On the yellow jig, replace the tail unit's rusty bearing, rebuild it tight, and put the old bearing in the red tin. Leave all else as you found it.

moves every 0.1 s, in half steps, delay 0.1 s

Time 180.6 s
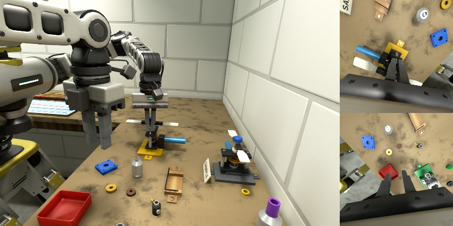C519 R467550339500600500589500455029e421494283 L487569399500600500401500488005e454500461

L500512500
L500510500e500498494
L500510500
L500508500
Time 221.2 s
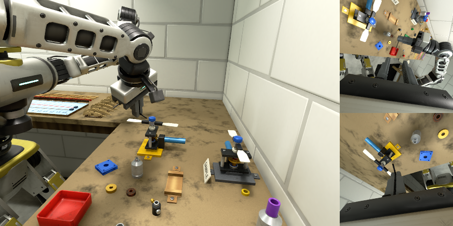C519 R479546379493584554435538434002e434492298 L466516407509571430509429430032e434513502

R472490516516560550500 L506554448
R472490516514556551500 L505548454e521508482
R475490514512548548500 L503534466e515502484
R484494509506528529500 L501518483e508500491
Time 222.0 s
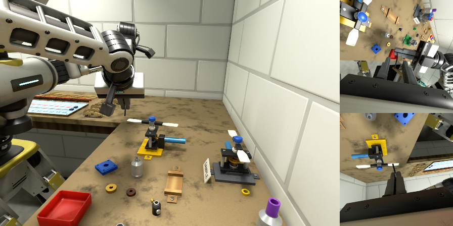C519 R471543384491571570401500488002e428489293 L468529395509571430509429430032e440515497

R500500500 L501510489
L502522477
L502530472
L504530471498500501500
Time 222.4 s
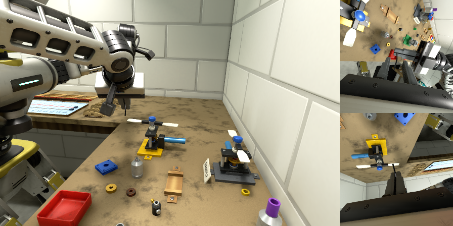C519 R471543384491571570401500488002e428489293 L468532392509571430509429430032e441516495

L502526475
L503520479
L500512487
hold
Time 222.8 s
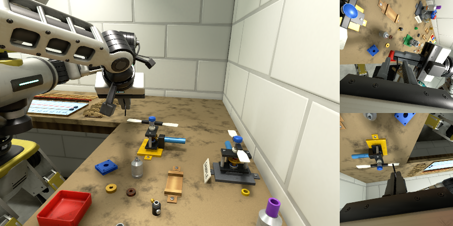C519 R471543384491571570401500488002e428489293 L469537386508571430509429430032e444518492

L500500500
L501500502500500500468
hold
hold
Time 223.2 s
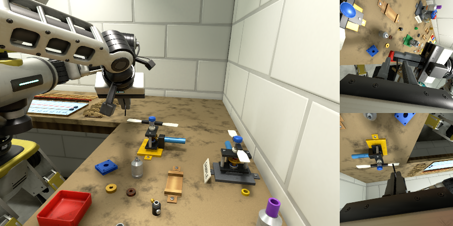C519 R471543384491571570401500488002e428489293 L469538386508570430509429430017e445518491

L500500500
R500500500500500500528
hold
hold
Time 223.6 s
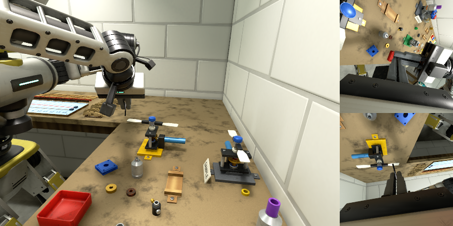C519 R471543384491571570401500488020e428489293 L469538386508570429509429430002e445518491

hold
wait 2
R502480480
R503462461
R503458448498496494500
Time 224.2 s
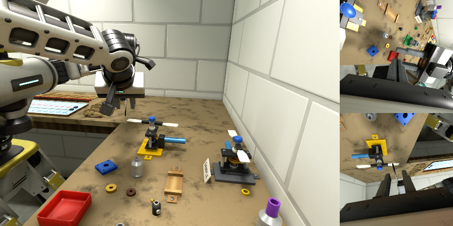C519 R471541383491571570401500488030e427489292 L469538386508570430509429430002e445518491

R502468446497488487500 L501500502503496503500
R501486455492470472500 L510502512507478520500
R499502464485452458500 L518504521514460538500e499470493
R497512469481444453500 L520504527518448545500
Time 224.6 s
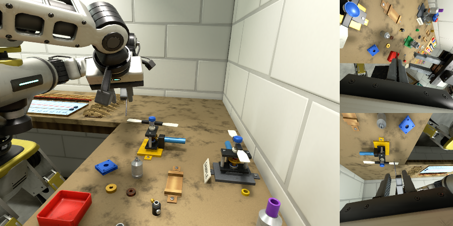C519 R471535371492574567404511476030e422489287 L470538387509573432519432430002e445517491

R494516468482442455500 L522504529519444547500
R493518467484440456500 L523506527519442544500
R494520465483440459500 L523504527519440541500
R496518467482438463500e497502497 L523504530520438538500e500468484
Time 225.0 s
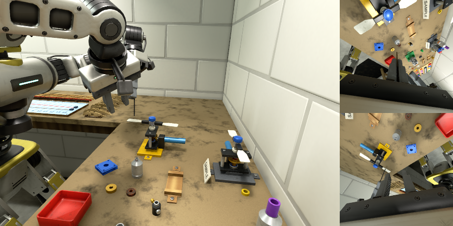C519 R471538364493585553432535435030e422491285 L475539393507584446567456440002e445510488

R496518467481436466500e499500498 L523504530520436536500e499466483
R494518468481434469500e499504496 L522504529520434533500e500468482
R493518467483434470500e500506494 L522504529520434530500e500472479
R494518465482432473500 L522502529519432526500e500474479
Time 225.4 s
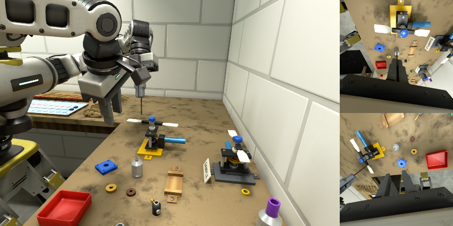C519 R469542357495592538482536409030e421492284 L479540399504592462596486478002e445503484

R494518465481430477500 L522502529519430523500e501474476
R493516467479430478500 L523502530522430520500e501472473
R496516467479430481500 L525502529523430517500e502474472
R496516467480430486500 L523502527522430513500e502478472
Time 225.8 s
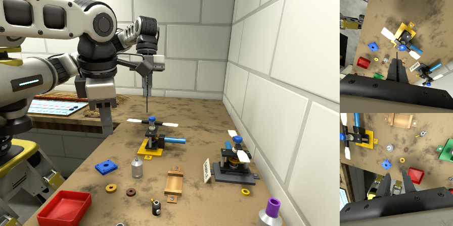C519 R468546349497598522537521410030e421493283 L484541406503598479595504530002e446497479

R493516467480428488500 L522506529520430512500e502480472
R493516467481430493500 L519514526519436507500
R495514470482438494500 L515524521517448504500
R499508483489464496500 L510544512510470502500
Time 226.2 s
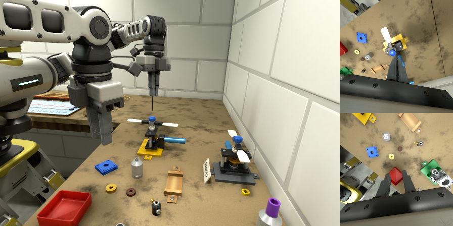C519 R467549341499600505581504441030e422495283 L489542412500600495567503574002e446493473

L504560505
R500500500498498501500 L501556502
L498540501500500500500e502510506
L499520498
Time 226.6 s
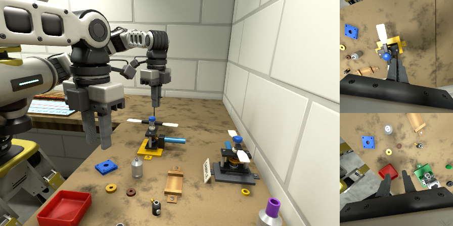C519 R467550339500600500589500455030e422495282 L491553414500600500557500582002e448497473

hold
L500500500
hold
hold
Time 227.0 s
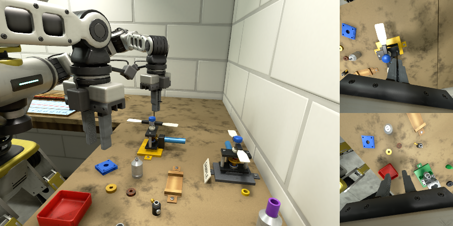C519 R467550339500600500589500455030e422495283 L490556414500600500557500582002e449497473

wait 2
L500502500
hold
L500504500
L500506500
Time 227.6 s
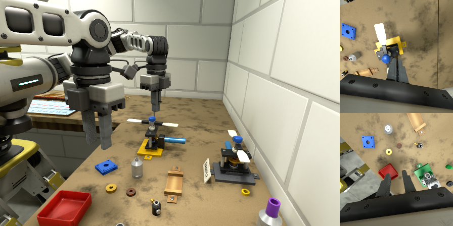C519 R467550339500600500589500455030e422495283 L490556414500600500557500582002e449497473

L500506500
L500506500
L500508500
L500508500
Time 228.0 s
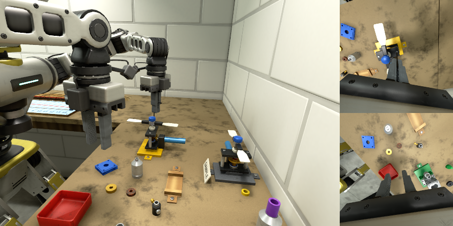C519 R467550339500600500589500455030e422495283 L490558414500600500557500582002e449498473

L500506500
hold
hold
hold
L502504499
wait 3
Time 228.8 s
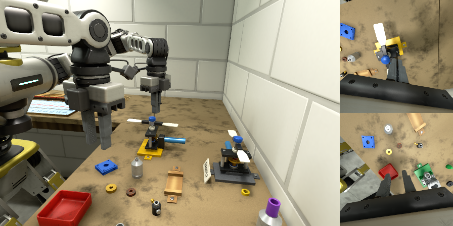C519 R467550339500600500589500455030e422495283 L490558414499600500557500582002e449498473

L504504499
L503506497
L502508499
hold
hold
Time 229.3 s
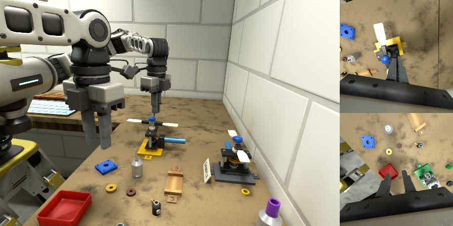C519 R467550339500600500589500455030e422495283 L490558414499600501557500582002e449498472

L503506500499488498500
L503504500499478498500
L503504497
L503504497499502498500
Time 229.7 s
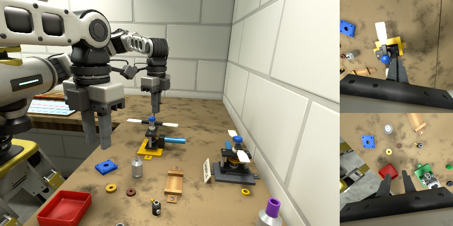C519 R467550339500600500589500455030e422495282 L490558414499600500550500587002e449498473

L503504495499518498500
L503504495499528498500
L505504496499528498500e500500500
L503504497497520500500
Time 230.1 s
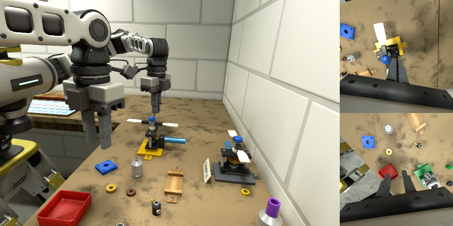C519 R467550339500600500589500455030e422495283 L490558414499600501559500581002e449498472

L503504500499502498500
L504504502499484498500
L504504502499474498500
L503504503499470498500
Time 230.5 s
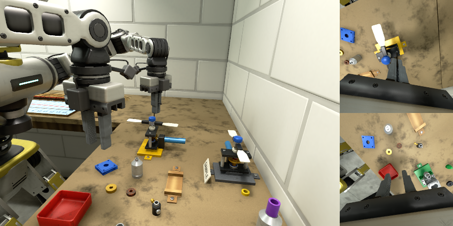C519 R467550339500600500589500455030e422495282 L491558414499600500560500580002e449498472

L501504502500480497500
hold
L500504497500510500500
L500504497500522500500
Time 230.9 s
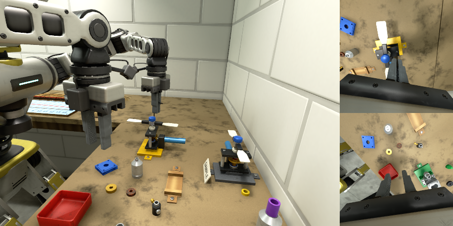C519 R467550339500600500589500455030e422495282 L491558414500600500549500587002e449498473

L500504497500516500500
L502504499
L502506499
L502508499499498498500
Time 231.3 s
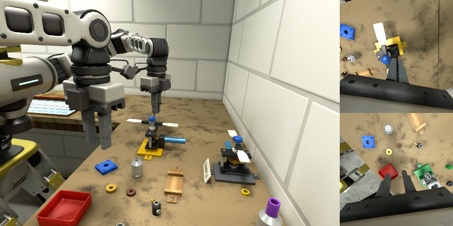C519 R467550339500600500589500455030e422495283 L491558414499600501557500582002e449498472

hold
hold
L502500499
L500490500
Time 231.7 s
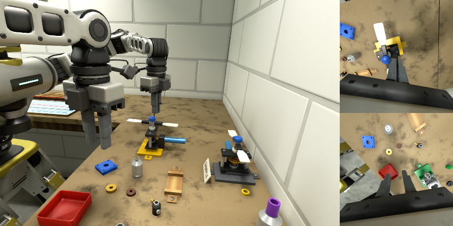C519 R467550339500600500589500455030e422495283 L491558414500600501557499582002e449498472

L500482500
L498480501e494486500
L498488501
L500496500
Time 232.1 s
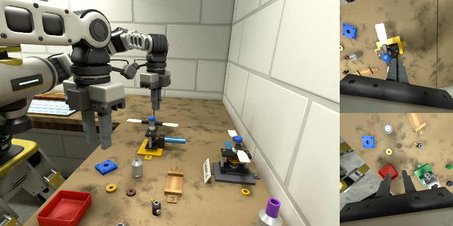C519 R467550339500600500589500455030e422495282 L490554414500600500556500583002e448497473

hold
hold
L500508500500496500500
L500514500500492500500
L501512502500494500500
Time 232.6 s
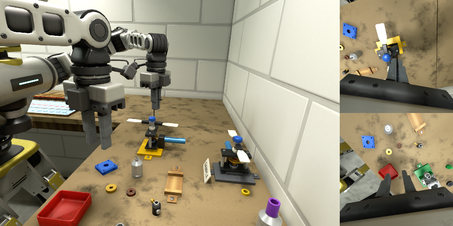C519 R467550339500600500589500455030e422495282 L490555414500600500555500583002e448496472

hold
hold
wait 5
L502502499500498500500
L502504499
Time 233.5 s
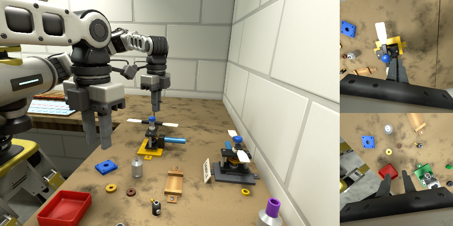C519 R467550339500600500589500455030e422495282 L491556414500600500553500585002e449497473

L499506498
L499506498
L500506500
L500510500
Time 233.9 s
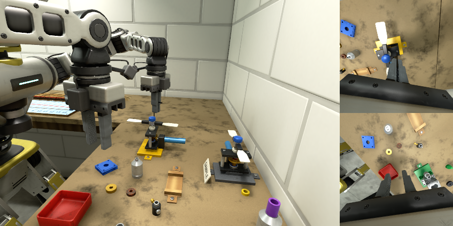C519 R467550339500600500589500455030e422495282 L491557414500600500552500585002e449497472

L500512500
hold
L501514502
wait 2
L500510500
L500508500
L501508502
hold
L503508503
hold
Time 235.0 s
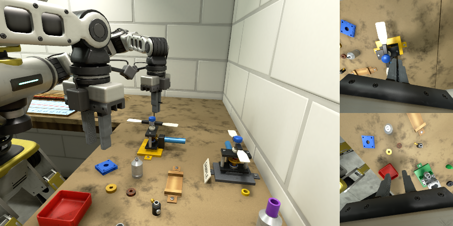C519 R467550339500600500589500455030e422495282 L491557414500600500553500585002e449497473

L503510503
L501512502
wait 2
L503510503500488500500
L503508503500478500500
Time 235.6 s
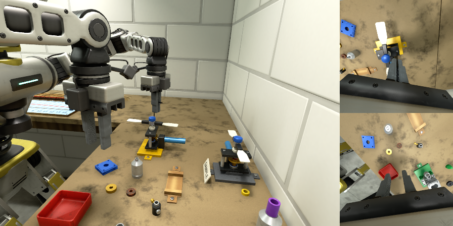C519 R467550339500600500589500455030e422495282 L491557414500600500552500585002e449498473

L503508503
L503508503500502500500
L503508503500518500500
L501508502502530499500e502502499
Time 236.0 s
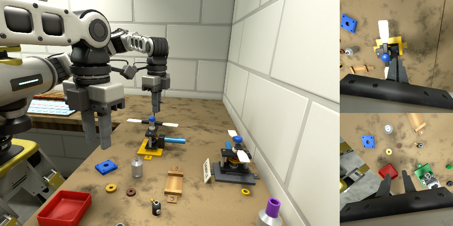C519 R467550339500600500589500455030e422495282 L491557414500600499546501589002e449498473

L501508502502528499500e500500497
L500508503503518500500
L500506503502502499500
L500502503502484499500
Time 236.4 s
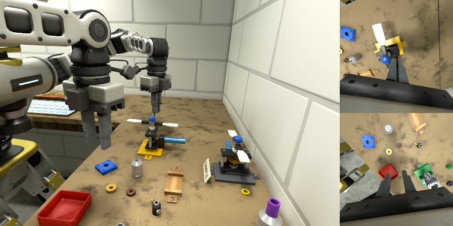C519 R467550339500600500589500455030e422495282 L491558414499600500561501579002e449498473

L501502502500474500500
L501502502501470502500
L501502502500480500500
L502502499
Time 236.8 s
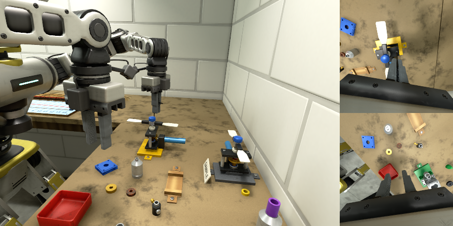C519 R467550339500600500589500455030e422495283 L491558414499600500547500588002e449498473

L502502499500512500500
L502502499500524500500
hold
L501504502
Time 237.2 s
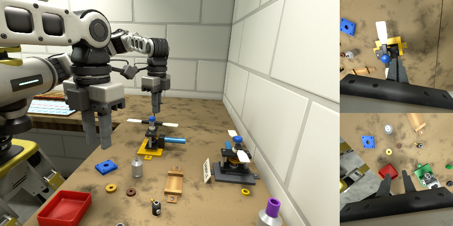C519 R467550339500600500589500455030e422495283 L491558414499600500552500586002e449498473

L501506502
hold
L501508502
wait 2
L501506502502486499500
